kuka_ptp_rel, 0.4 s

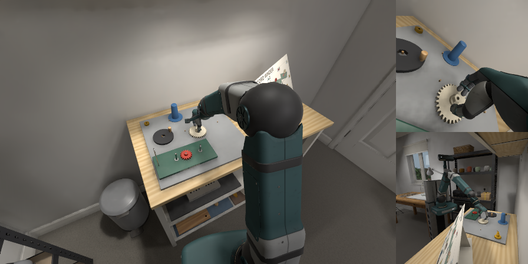R joints -8 23 107 13 0, 628 97 53, 0 0 -100, 99 14 0, 32, tips 16 23 124, 24 71 125, 7 69 125. Torso joints 476. Base. Camera 21 164 630, 70 -8 -71, -11 -99 0

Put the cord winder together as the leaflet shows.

PTP_REL {A1 -0.02, A2 0.47, A3 0.32, A4 -0.78, A5 0.02}
GRIP(25.4)
SET_thumb({thumb_x -0.3, thumb_y 0.3, thumb_z 0.4})
SET_index({index_x 0.0, index_y -1.1, index_z 0.0})
SET_middle({middle_x 0.0, middle_y 0.3, middle_z 1.2})
